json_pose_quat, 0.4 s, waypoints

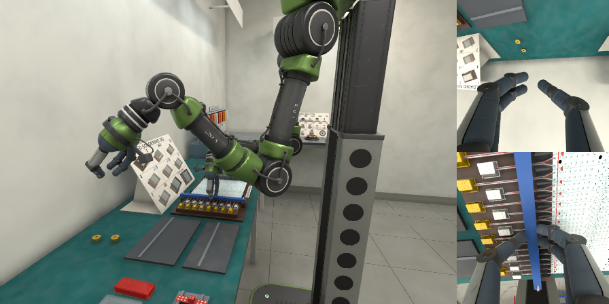R 405 -23 53, 0 0 -100, -1 -100 0, 13, tips 0 -17 145, 12 13 146, -12 13 146. L 527 443 308, 58 -24 -78, 30 95 -7, 15, tips 0 17 145, 12 -16 146, -12 -16 146. Base. Camera 141 905 481, 20 -95 -24, -98 -20 0
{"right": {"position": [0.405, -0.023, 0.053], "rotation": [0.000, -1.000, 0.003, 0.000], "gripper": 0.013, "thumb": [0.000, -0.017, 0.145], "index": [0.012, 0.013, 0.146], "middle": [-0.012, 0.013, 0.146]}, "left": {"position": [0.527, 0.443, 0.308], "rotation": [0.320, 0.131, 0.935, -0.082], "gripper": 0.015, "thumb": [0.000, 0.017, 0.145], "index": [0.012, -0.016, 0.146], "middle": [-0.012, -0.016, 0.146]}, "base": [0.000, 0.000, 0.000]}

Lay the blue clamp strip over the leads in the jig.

{"right": {"position": [0.404, -0.023, 0.056], "gripper": 0.000, "thumb": [0.000, -0.016, 0.145], "middle": [-0.012, 0.013, 0.145]}, "left": {"position": [0.549, 0.435, 0.280], "rotation": [0.287, 0.134, 0.944, -0.086], "gripper": 0.039, "thumb": [0.000, 0.030, 0.145], "index": [0.012, -0.028, 0.146], "middle": [-0.012, -0.028, 0.146]}}
